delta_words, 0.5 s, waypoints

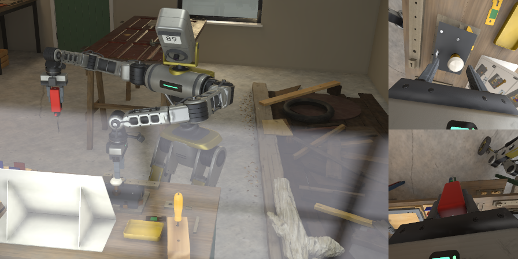R -600 758 2065, 0 100 0, 100 0 2, 42. L -257 882 1640, 1 100 1, -7 1 -100, 66. Base. Camera 1027, 1 39 92, 100 -3 0

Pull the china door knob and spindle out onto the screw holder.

R right 1 up 1 close 10 L left 13 down 7 near 8 cw 4 B500500500
